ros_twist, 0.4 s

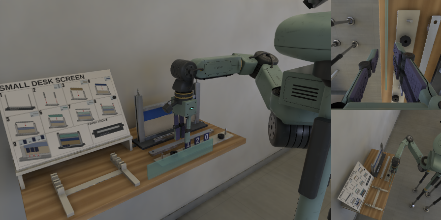R 546 130 922, 0 0 -100, 100 0 0, 28. Base. Camera -51 633 1310, 77 -54 -34, -59 -81 -3

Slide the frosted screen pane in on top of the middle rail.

twist: {linear: {x: 0.001, y: 0.001, z: -0.058}, angular: {x: 0.00, y: 0.00, z: 0.00}}
gripper: {position: 0.020}
cmd_vel: {linear: {x: 0.000, y: 0.000}, angular: {z: 0.000}}
